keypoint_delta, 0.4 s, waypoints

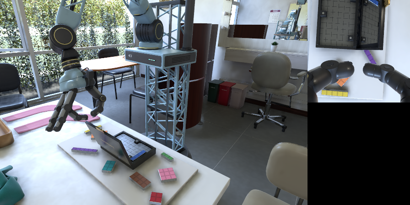R -224 305 599, 30 92 -25, -65 0 -76, 13, tips 0 -20 158, 30 123 159, 0 17 160, -30 125 157. Base. Camera 438, 0 38 92, 100 -1 0

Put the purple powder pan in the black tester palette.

R455575445508499558539499534t500500500i500502498m500502500r500500500 B500500500
